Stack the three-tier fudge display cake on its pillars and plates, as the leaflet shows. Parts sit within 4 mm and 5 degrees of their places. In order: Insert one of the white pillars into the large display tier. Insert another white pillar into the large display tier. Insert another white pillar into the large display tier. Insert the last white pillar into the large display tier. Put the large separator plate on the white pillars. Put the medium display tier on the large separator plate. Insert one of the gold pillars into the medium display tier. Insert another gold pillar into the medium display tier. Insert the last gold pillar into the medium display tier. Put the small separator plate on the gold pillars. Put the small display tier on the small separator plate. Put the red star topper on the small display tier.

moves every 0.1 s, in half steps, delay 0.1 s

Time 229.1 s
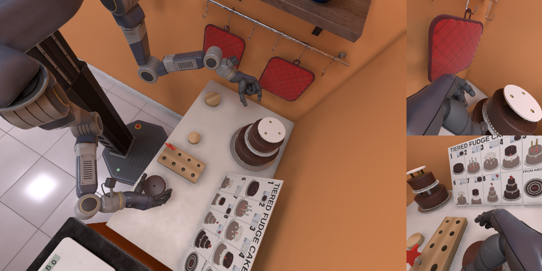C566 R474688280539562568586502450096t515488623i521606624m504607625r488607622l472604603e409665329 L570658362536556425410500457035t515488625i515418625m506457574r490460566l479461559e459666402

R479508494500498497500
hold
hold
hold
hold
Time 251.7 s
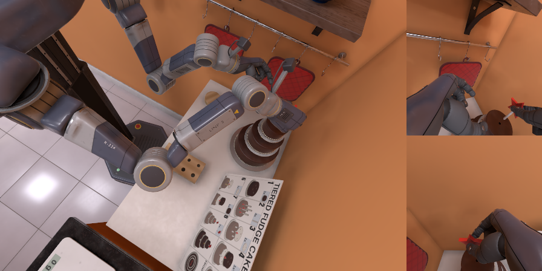C566 R586623329548571552574500432000t515538624i516557625m506545563r490543556l478542550e483619279 L566620351564556447437500423035t515488625i515418625m506457574r490460566l479461559e474655378

R497500500
R496500499
hold
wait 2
R496504505500498503500
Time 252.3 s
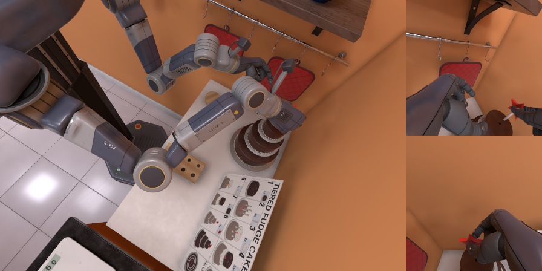C566 R586623329548571552574500432000t515538624i516557625m506545563r490543556l478542550e482619279 L566620351564556447437500423035t515488625i515418625m506457574r490460566l479461559e474655378

R496508505501494506500
R496510505499494507500
R496510502499494504500
R496510502
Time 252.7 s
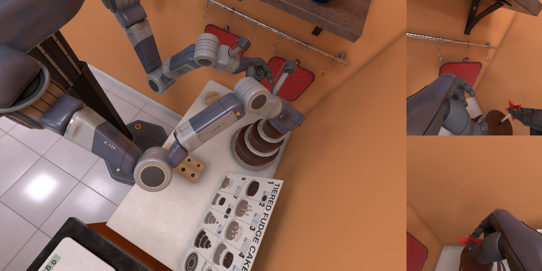C566 R585625330543573554576503435000t515538624i516557625m506545563r490543556l478542550e483619280 L566620351564556447437500423035t515488625i515418625m506457574r490460566l479461559e474655378

R497512500
R499512502499500502500
R499510502
hold
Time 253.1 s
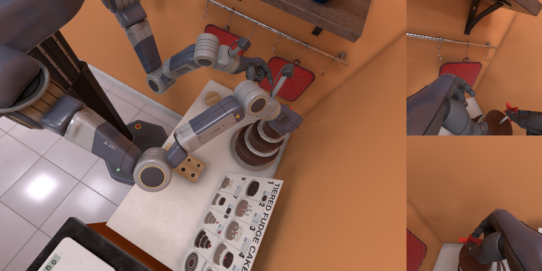C566 R585628329541573554577504436000t515538624i516557625m506545563r490543556l478542550e482620280 L566620351564556447437500423035t515488625i515418625m506457574r490460566l479461559e474655378

R497500500
hold
hold
hold
R497512500
